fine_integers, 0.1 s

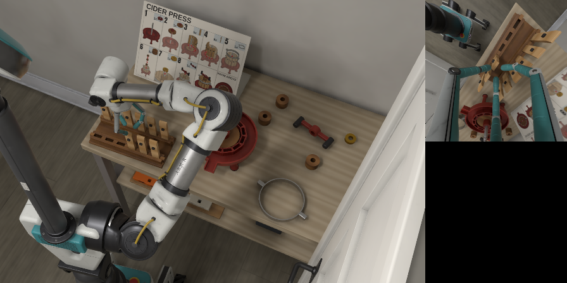R 444 -11 165, 0 -1 -100, 100 -9 0, 28, tips 0 -20 199, 18 10 199, -18 10 199. Base. Camera -350 -496 1595, 49 12 -87, 23 -97 -1
44397,-1057,16534,23192,21104,-46,2768,0,-2032,19931,1761,999,19894,-1750,998,19934,0,0,0

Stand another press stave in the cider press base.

44224,-644,16147,23696,20653,24,2776,0,-1960,19931,1727,999,19886,-1733,1071,19929,3,-12,1
